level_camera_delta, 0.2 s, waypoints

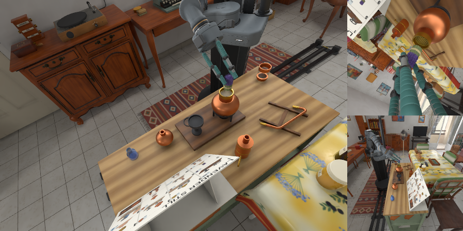R 140 460 500, 42 61 -67, -31 79 52, 41. Base. Camera 722, -13 79 60, 99 16 0

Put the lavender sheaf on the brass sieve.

R500500501500500500498 B500500500
